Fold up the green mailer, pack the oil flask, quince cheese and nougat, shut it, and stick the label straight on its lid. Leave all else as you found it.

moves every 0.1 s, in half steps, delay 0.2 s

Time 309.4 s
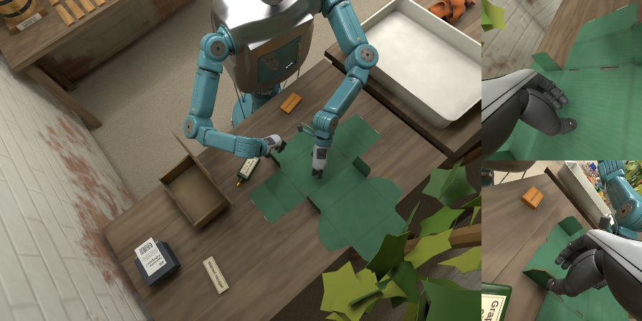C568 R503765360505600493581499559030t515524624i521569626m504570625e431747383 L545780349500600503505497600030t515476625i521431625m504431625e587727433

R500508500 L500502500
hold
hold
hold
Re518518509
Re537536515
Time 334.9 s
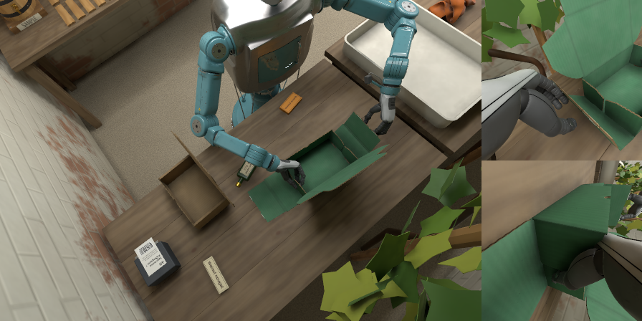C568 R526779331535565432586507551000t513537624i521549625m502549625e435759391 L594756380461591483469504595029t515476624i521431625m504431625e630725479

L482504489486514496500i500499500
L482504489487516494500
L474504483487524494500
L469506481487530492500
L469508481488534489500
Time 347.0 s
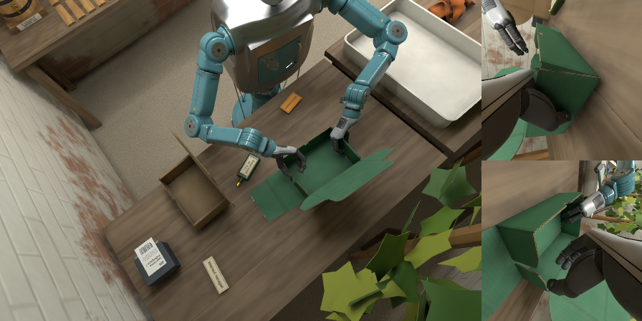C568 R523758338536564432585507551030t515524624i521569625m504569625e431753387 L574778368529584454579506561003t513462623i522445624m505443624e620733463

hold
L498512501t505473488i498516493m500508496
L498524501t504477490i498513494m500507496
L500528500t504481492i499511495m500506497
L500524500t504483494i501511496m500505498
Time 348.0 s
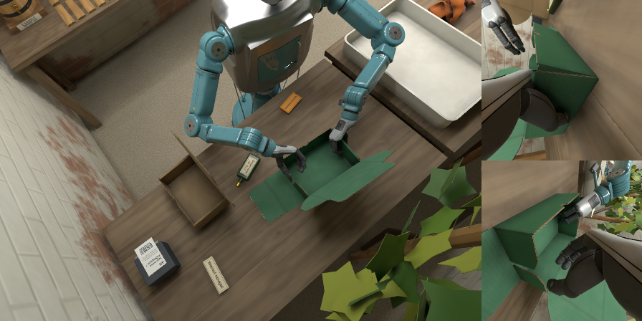C568 R523758338536564432585507551030t515524624i521569625m504569625e431753387 L573781367528584453579507561004t511463623i521445624m504443624e618735463

hold
Li500506498m500502499
hold
Lt505486496i500505498
L503536501
L503540501
L503542503
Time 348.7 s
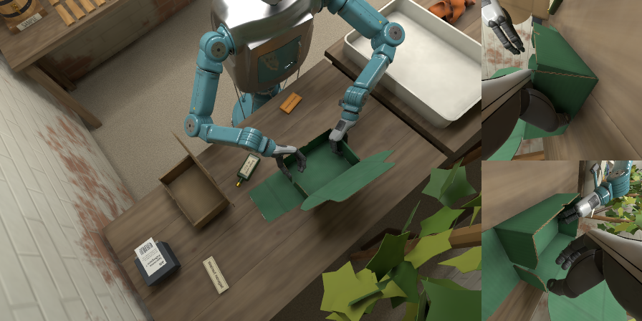C568 R523758338536564432585507551030t515524624i521569625m504569625e431753387 L573781367528584454579507561004t511464623i521445624m504443624e618735463

L503546503
hold
hold
hold
R506532481500502500500 L505538503t506487496i500504499m500501500
R512562467500506500500 L505532503t506488496i500503499
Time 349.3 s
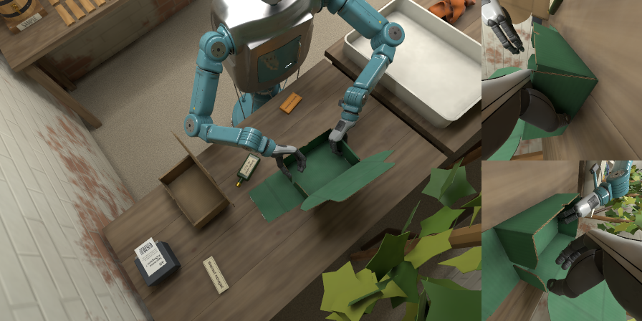C568 R523758338536564432585507551030t515524624i521569625m504569625e431753387 L573782367527585455579507561005t510465623i521446623m504443623e618735462

R515576463e522526516 L505526503t506489497
R514572472500504500500 L506520504i500503499
R507558483 L504514505497500497500t505490497i500503499m500501500
R504538492 L503510503i500503499
R501520497 L503508503497500497500t505491498
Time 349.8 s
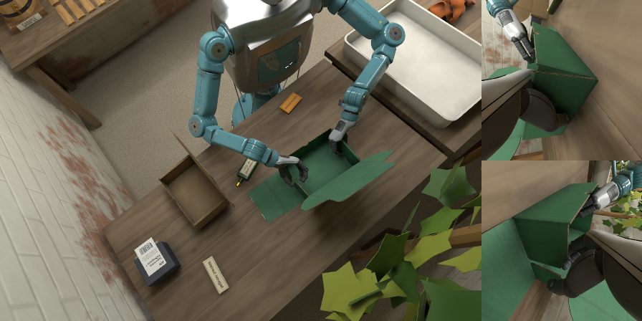C568 R525772331534564431587507549030t515524624i521569625m504569625e434757390 L573781368528585455579506561005t511464623i521445624m504443624e618735462

Lt504491498m500501499
R500500500
Li500505499m500503499
Rt500501500i500499500m500498500
Rt500503500i500497500m500495500
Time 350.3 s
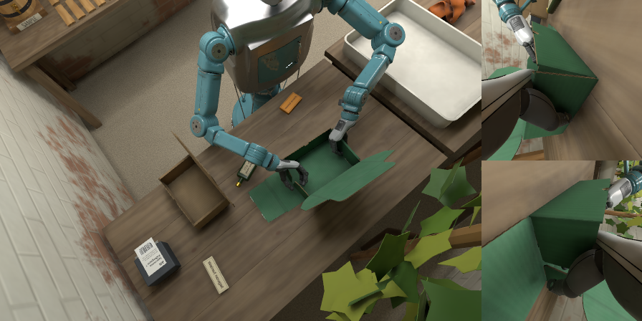C568 R526777330533564431587507548030t515524624i521569625m504569625e435759391 L573781368529584455579506561005t512464624i521444624m504442624e618735463

hold
Rt500503500i500497500m500495500 Li499505498
Rt500503500i500497500m500495500 Lt502491497
Ri500497500m500495500
Rt500503500i500497500m500495500
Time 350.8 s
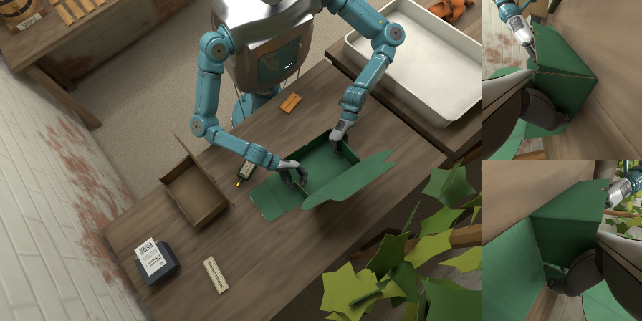C568 R526777330533564431587507548024t515527624i521566625m504564625e435759391 L573781368529584455579506561005t512464624i521444625m504442625e618735463

Rt500503500i500497500m500495500
Rt500503500i500497500m500495500
Rt499503500i500497500m500495500
Rt499503500i500497500m500495500
Rt500503500i500497500m500495500
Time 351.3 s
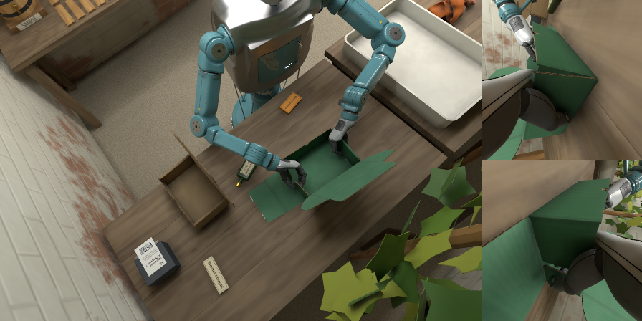C568 R526777330533564431587507548014t516531624i521562625m504557625e435759391 L573781368529584455579506561005t512464624i521445625m504442625e618735463

Rt500503501i500497501
Rt500503501i500496501
Rt500502500i500496500
Rt500499500i500493500
Rt501509497i500495498m500497498
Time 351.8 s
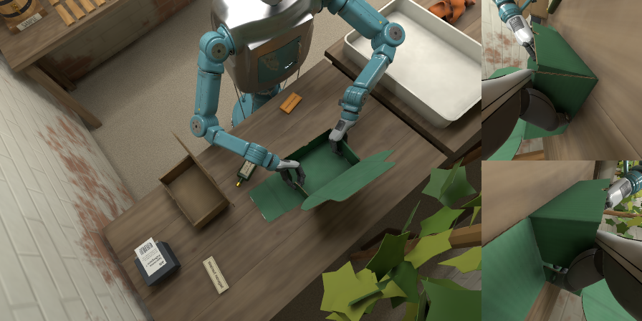C568 R526777330533564431587507548006t515534625i521558626m504551626e435759391 L573781368529584455579506561005t512464624i521445625m504442625e618735463

Rt502523492i499487494m501492496
Rt504535483i499480488m501488493
Rt505536481i499480488m501486492
Rm501485492
Rt505534482
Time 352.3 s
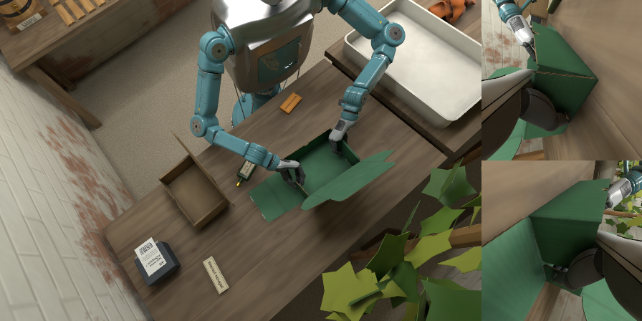C568 R526777330533564431587507548000t515538624i520550624m505551625e435759391 L573781368529584455579506561005t512464624i521445625m504442625e618735463

Lt501492498
hold
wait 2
R502500499
hold
hold
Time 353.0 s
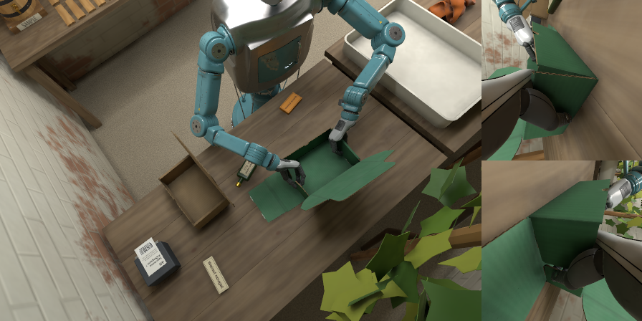C568 R526777331533564431587507549000t515539624i520550624m502551625e435759391 L573781368529584455579506561005t512464624i521445625m504442625e618735463

hold
R502502499t505534482i499481490m503485491
R500506500
R501510502
R499516503
R499522504
R497526503
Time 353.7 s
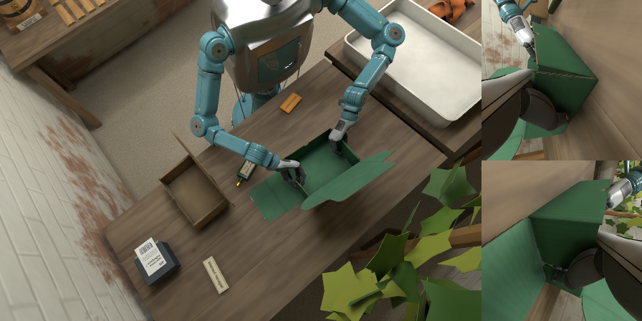C568 R526778331533564430587507548000t515539624i521550624m504551625e435759392 L573781368529584455579506561005t511464624i521445625m504442625e618735463

R499524503
R498526501
R498524501
Rt505535481i498481489m501487493
hold
